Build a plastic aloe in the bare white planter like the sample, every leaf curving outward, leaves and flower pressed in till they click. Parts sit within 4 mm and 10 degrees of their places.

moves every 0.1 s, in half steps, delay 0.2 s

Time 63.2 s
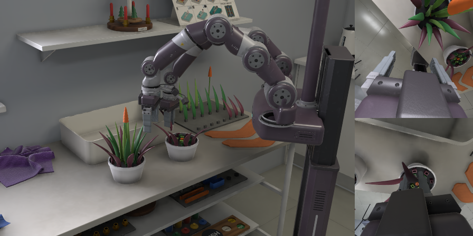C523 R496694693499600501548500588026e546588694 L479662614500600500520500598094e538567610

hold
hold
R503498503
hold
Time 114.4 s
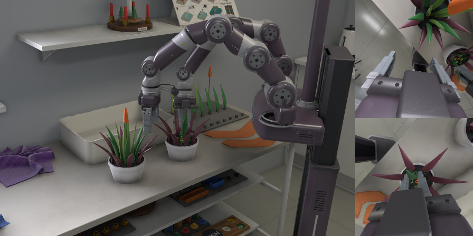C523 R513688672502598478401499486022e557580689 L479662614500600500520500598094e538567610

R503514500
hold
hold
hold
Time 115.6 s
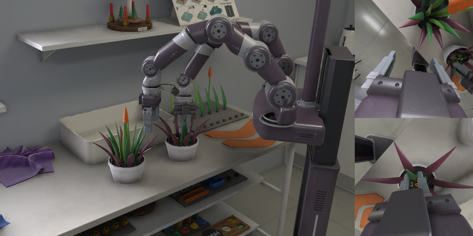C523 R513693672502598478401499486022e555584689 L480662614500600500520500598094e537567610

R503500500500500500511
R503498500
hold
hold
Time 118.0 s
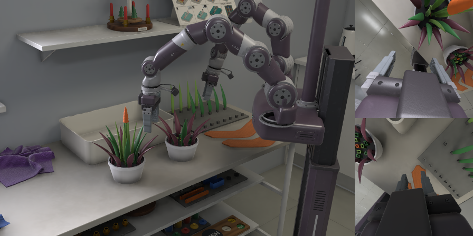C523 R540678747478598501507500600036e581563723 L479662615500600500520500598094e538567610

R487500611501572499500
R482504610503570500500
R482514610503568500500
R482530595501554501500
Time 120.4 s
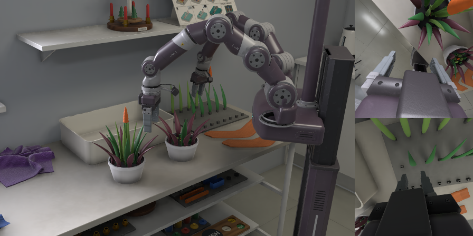C523 R531692790487598516578500563036e569583746 L480662615500600500520500598094e538567610

R488562516501502501500
R490544510
R496524504
hold
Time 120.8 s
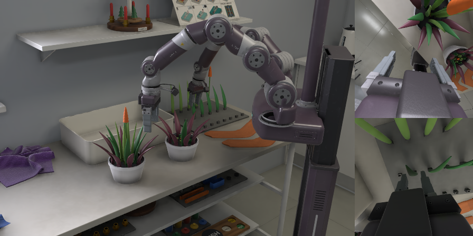C523 R528707794488598516578500562036e565597750 L479662615500600500520500598094e538567610

hold
R501498499
R501498499500500500464
hold
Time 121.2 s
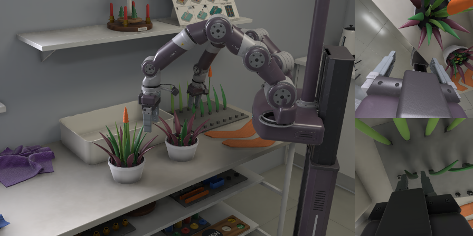C523 R528709794487598517578500562036e565600751 L480662615500600500520500598094e538567610

hold
hold
hold
R501494499503500503500
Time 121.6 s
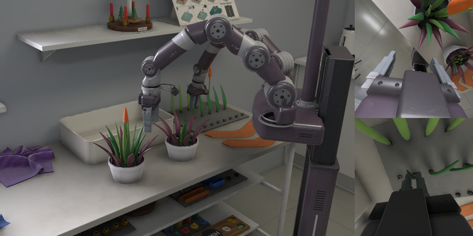C523 R528709794487598516578500562016e565600751 L479662615500600500520500598094e538567610

R503490497
R501482499503500503500
R501474499
R501468499
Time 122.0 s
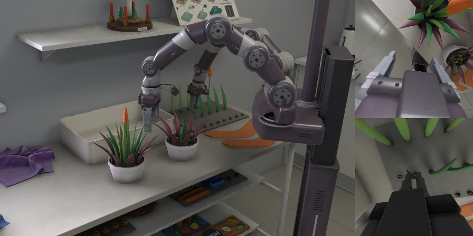C523 R528708794486597518578500562016e565598751 L479662615500600500520500598094e538567610

R501468499
R503474497
R501480499
R501488499
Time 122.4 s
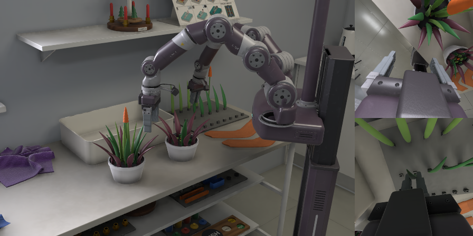C523 R528702794485597518578500562016e566594749 L479662615500600500520500598094e538567610

hold
hold
R503484494
R505468486500498500500
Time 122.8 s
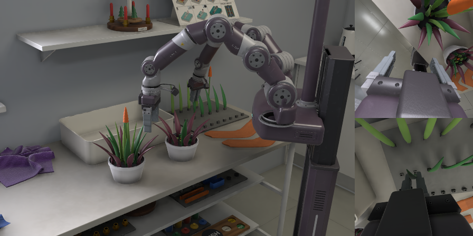C523 R528701794486597518578500562016e566593749 L479662615500600500520500598094e538567610

R516454457500490500500
R526450426500482500500
R532454401499472499500
R536462388499462499500
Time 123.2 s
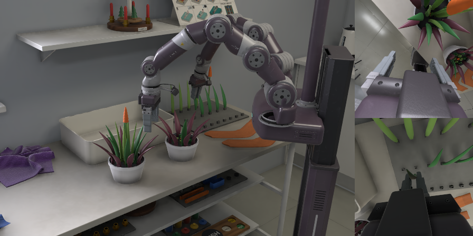C523 R530692786484597518574500568016e569582744 L479662615500600500520500598094e538567610

R540470384499458499500
R539474383497456497500
R533474380497456497500
R526474379499456499500
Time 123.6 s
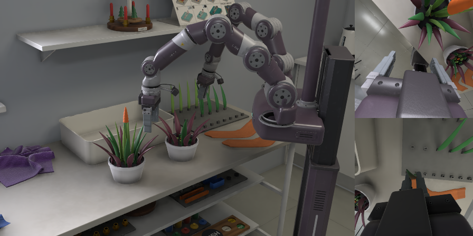C523 R538685761480597513550499587016e575569731 L479662615500600500520500598094e538567610

R514474376497456500500
R502474375497456500500
R486474377499456499500
R469474381499456499500e490476447 Le500502500
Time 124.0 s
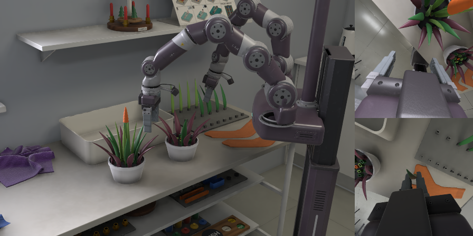C523 R541680735477597506520499598016e582563715 L480662614500600500520500598094e538567610

R454474385497456500500e481484450
R441474390497456500500
R430472396497454500500
R423474403497454500500
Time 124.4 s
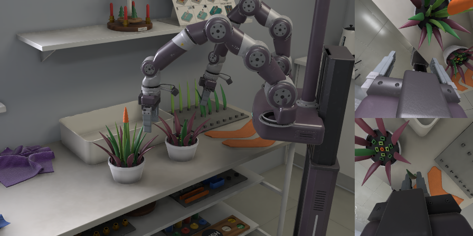C523 R531675710478597499487498599016e577558704 L479662615500600500520500598094e538567610

R419478408497456500500
R418486409499456501500
R419498411499460501500
R424512415499464501500
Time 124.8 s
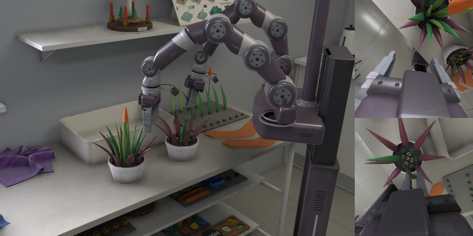C523 R514671690480598491455499589016e569561696 L479662614500600500520500598094e538567610

R443534438497474503500
R465550462497486503500
R484548482499494501500
R497536494
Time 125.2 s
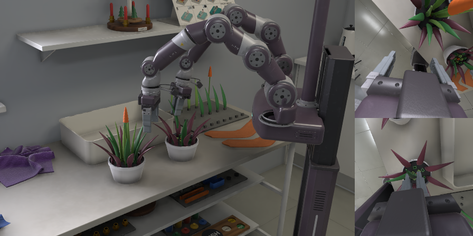C523 R501677677482598487438499579016e559571690 L479662614500600500520500598094e538567610

R503520500
R503508500
R501502501
hold
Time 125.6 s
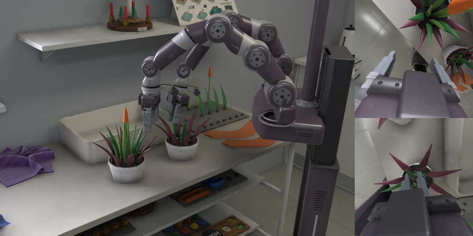C523 R500683676482597487438499578020e556575689 L479662614500600500520500598094e538567610

hold
hold
hold
hold
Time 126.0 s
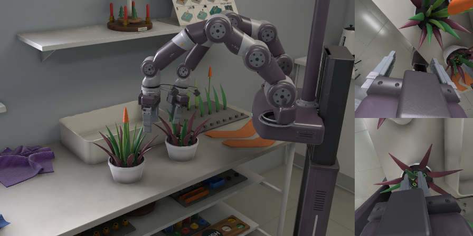C523 R500683676482597487438499578021e556575689 L479662614500600500520500598094e538567610

R503498503
hold
hold
hold
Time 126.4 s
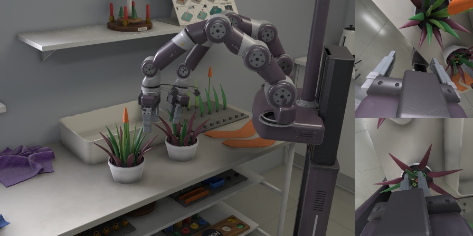C523 R500683676482597487438499578022e556575689 L479662614500600500520500598094e538567610

R501512501
R500526503
R500532503
R501528501
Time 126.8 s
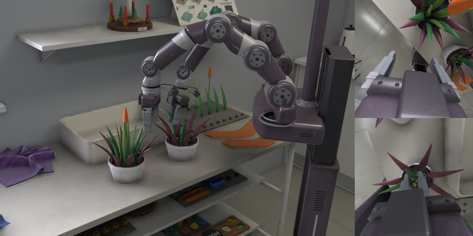C523 R500686677482598487438499578022e554577689 L479662614500600500520500598094e538567610

R504520501
R504514501
hold
hold
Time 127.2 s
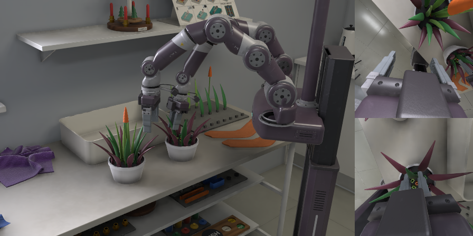C523 R500691677482597487438499578022e553580689 L479662614500600500520500598094e538567610

hold
R501504501
R501512501
R503514500
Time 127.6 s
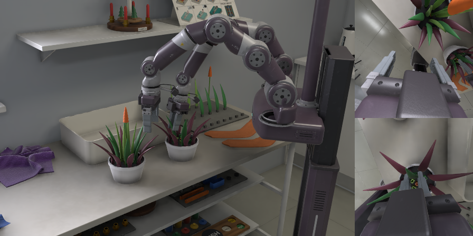C523 R500692677482597487438499578022e552581689 L479662614500600500520500598094e538567610

R503518500
R503518500
hold
hold
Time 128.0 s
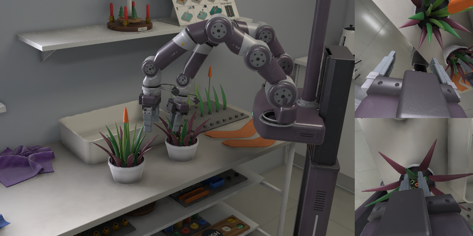C523 R500692677481597486438499578022e552582689 L480662614500600500520500598094e537567610

hold
R503508500
R503500500501500499511
R503498500
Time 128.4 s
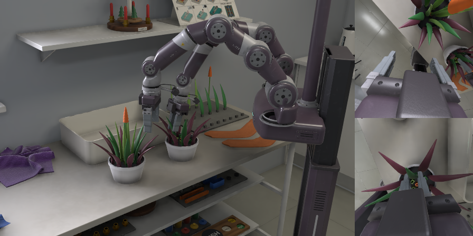C523 R500692677481597486438499578022e552582689 L480662614500600500520500598094e537567610

hold
hold
R504494501
R503482503
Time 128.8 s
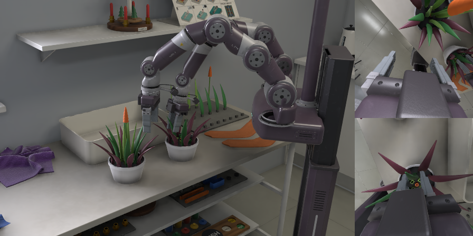C523 R500692677482598487438499578033e552581689 L479662614500600500520500598094e538567610

R504468504
R518460516500504500500
R537458537500508500500
R559464560500520500500
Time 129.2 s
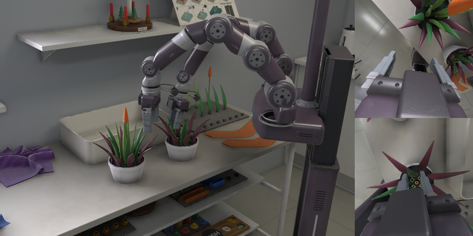C523 R501688677482597487438499578033e554578689 L479662614500600500520500598094e538567610

R576474580500532500500
R586484589499540499500
R589490592500544497500
R584496592501544499500
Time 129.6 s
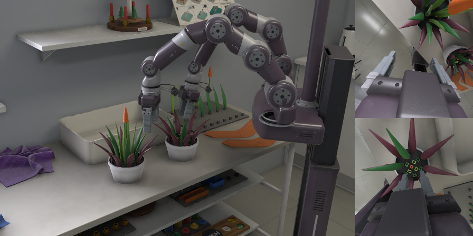C523 R517681694479597490457500590033e566567698 L480662614500600500520500598094e538567610

R581498595501544499500
R578498601501546499500
R573498607501546499503
R562500613503546497500
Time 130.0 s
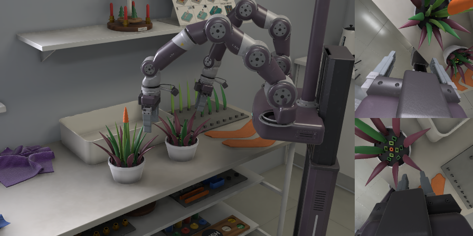C523 R534680714477597497489500599033e578562707 L479662614500600500520500598094e538567610

R553502616501546496500
R541502620500546497500
R531500622501546499500
R521498624503544500500
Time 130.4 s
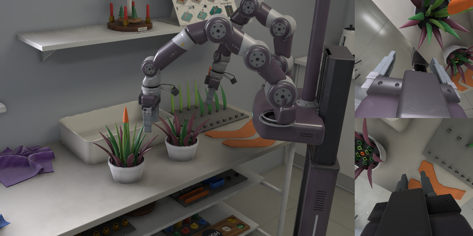C523 R545679739479598504523501597036e583562718 L479662614500600500520500598094e538567610

R511500626501544499503
R503502626503546497500
R498504625503546497500
R494506623503544500500
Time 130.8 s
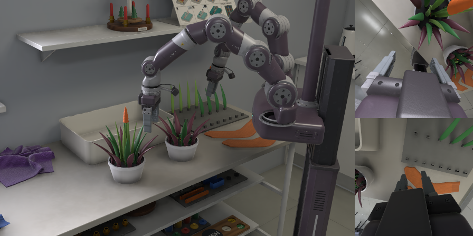C523 R547679762481598509550501587039e582563729 L480662614500600500520500598094e538567610

R494510623503542500500
R493522604503530500500
R493532584503518500500
R493534551501510501500
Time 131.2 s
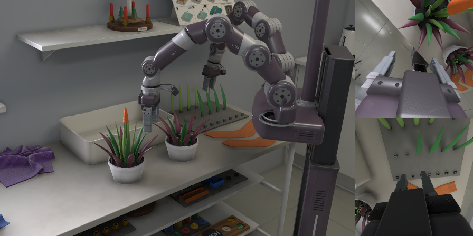C523 R545682791487598515575501566039e579573746 L479662615500600500520500598094e538567610

R494528521
R497516506
R500504500503500500500
hold
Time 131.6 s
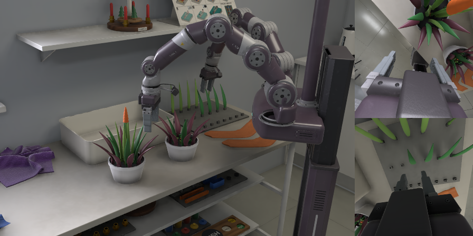C523 R544689798487598515578501562039e577581751 L479662615500600500520500598094e538567610

hold
hold
hold
R500498497
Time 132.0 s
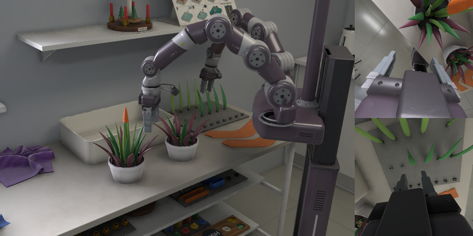C523 R544689798487598516578500562039e577581751 L480662615500600500520500598094e538567610

hold
R500498497
hold
hold
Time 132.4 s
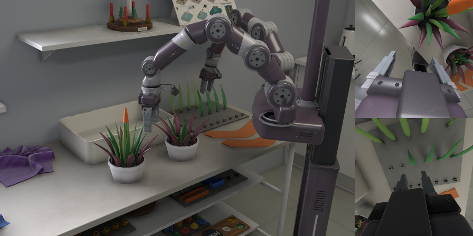C523 R544689798487598516578500562039e577581751 L479662615500600500520500598094e538567610

R500508500
R496524504
R490546510
R488564516
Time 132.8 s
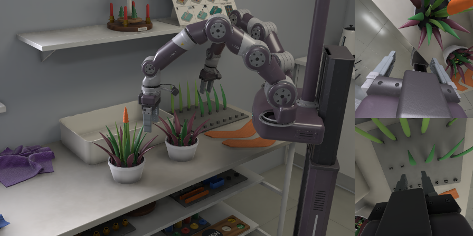C523 R543692799487598516578500562039e576583752 L480662615500600500520500598094e538567610

R486570517
R488562516
R492542509
R496524504
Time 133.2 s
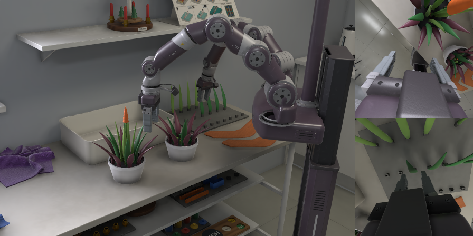C523 R540706803487598516578500562039e572597757 L479662615500600500520500598094e538567610

R499508501
hold
hold
R503498497500498500461
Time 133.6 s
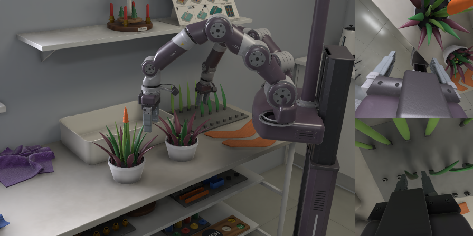C523 R539709804487598516578500562039e572600758 L480662615500600500520500598094e538567610

hold
hold
hold
hold
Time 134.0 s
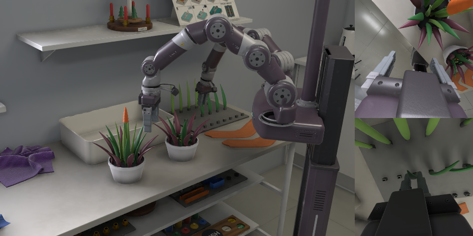C523 R539710804487598516578500563017e572600758 L479662615500600500520500598094e538567610

R503494497501500501500
R503490497503500503500
R503482497503500503500
R501474499
